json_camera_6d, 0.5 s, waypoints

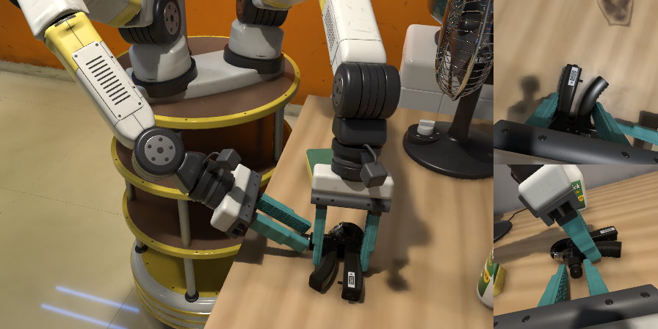R 87 113 747, 85 49 18, -19 61 -77, 30. L 145 145 713, -5 93 35, -99 -11 13, 60. Camera 551, 1 -81 -58
{"right": {"position": [0.087, 0.113, 0.747], "rotation": [0.483, -0.624, -0.614, -0.189, 0.610, -0.770], "gripper": 0.030}, "left": {"position": [0.145, 0.145, 0.713], "rotation": [-0.161, 0.342, -0.926, -0.986, -0.106, 0.132], "gripper": 0.060}}

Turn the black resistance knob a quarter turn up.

{"right": {"position": [0.086, 0.117, 0.744], "rotation": [0.434, -0.419, -0.798, -0.178, 0.828, -0.532], "gripper": 0.030}, "left": {"position": [0.145, 0.145, 0.713], "rotation": [-0.161, 0.339, -0.927, -0.986, -0.104, 0.133], "gripper": 0.050}}
